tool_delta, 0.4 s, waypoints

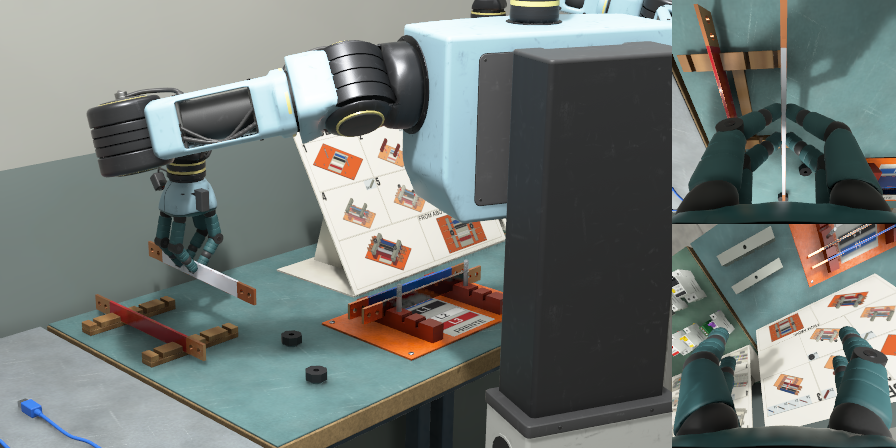R 258 372 1881, 0 100 0, -94 0 -34, 112, tips 19 -66 131, 19 66 131, -19 66 131, -19 -66 131. L -229 563 1617, -1 100 1, 75 0 66, 0, tips 19 7 129, 19 -7 130, -19 -7 130, -19 7 130. Base. Camera 1511, 0 30 95, 100 0 0

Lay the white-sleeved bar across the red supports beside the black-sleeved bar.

R500499500500500500500 L391609483499499559500t500472479i500542462m500542462r500459463 B500500500
